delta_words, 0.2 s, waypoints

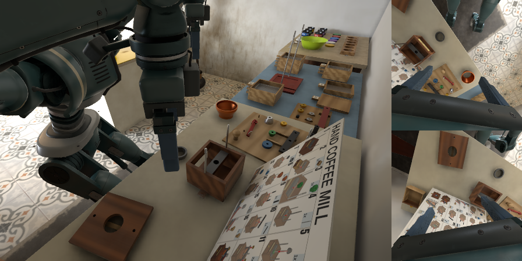R -42 204 247, 0 100 0, -9 0 100, 110. L -8 176 636, 0 100 0, -9 0 100, 110. Base. Camera 512, -1 62 79, 100 2 0

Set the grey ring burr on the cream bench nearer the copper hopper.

R right 0 L right 0 B500475517
